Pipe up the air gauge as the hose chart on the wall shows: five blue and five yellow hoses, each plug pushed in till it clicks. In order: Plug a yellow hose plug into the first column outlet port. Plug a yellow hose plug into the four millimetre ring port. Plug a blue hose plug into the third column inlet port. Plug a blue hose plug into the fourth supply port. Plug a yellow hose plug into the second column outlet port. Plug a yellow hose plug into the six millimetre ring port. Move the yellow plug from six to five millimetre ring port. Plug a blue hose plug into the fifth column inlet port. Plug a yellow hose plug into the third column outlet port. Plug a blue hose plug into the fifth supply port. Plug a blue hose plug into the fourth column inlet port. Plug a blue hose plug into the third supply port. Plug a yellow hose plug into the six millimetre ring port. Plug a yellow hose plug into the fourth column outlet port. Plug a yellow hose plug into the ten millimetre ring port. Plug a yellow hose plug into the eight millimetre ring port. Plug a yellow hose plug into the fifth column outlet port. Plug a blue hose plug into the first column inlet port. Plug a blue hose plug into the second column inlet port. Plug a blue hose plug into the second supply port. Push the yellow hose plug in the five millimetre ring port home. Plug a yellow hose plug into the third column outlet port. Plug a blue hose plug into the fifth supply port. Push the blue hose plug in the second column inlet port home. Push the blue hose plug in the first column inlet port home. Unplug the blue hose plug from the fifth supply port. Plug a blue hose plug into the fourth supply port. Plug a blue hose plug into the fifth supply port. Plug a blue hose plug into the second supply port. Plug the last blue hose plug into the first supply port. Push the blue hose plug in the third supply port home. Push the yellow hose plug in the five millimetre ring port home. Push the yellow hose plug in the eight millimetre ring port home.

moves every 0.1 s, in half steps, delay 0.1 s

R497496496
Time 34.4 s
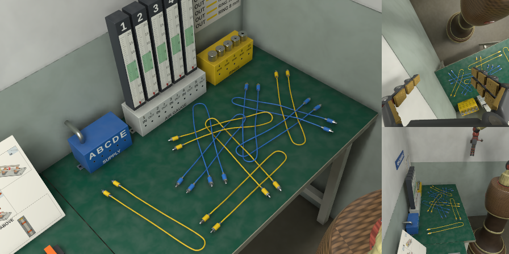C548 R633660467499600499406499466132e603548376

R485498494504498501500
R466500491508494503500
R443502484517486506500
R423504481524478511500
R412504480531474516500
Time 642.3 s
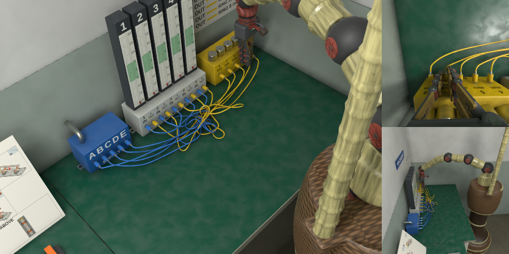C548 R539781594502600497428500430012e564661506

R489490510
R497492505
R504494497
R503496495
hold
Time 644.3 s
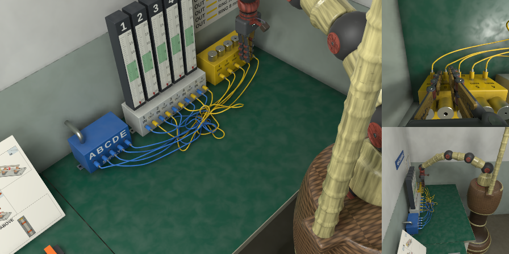C548 R539774593501600499428500430018e565654505

R539392460500500500540
R549398449498500500540
R556408440498500498540
R562414435498500498540
R565418432498500498540
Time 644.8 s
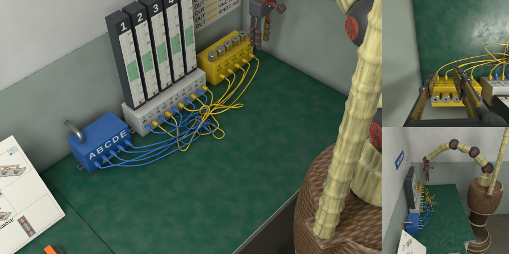C548 R551748580501600500428501430048e572624495

R565422432498500500537
R562428435
R554436442
R542450456
R530466470
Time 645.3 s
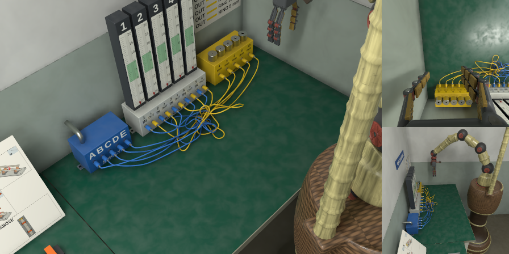C548 R566729563500600500428500430090e582601479

R516482484
R505492493498500498500
hold
hold
hold
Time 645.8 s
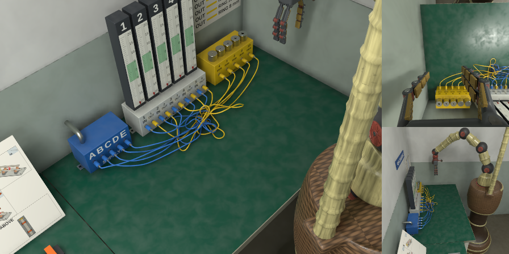C548 R569726560501600499428500430090e584597475

hold
hold
R501496496
hold
hold
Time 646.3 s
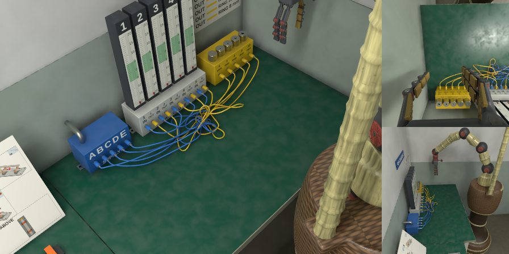C548 R569726560501600499428500430090e584597475

hold
hold
hold
hold
hold
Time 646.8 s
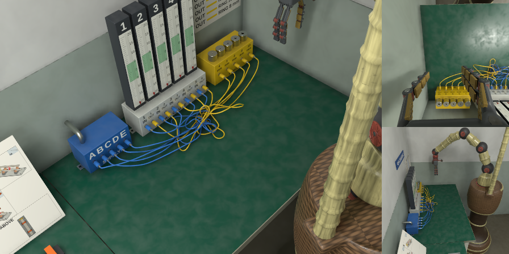C548 R569726560501600499428500430090e584597475

done
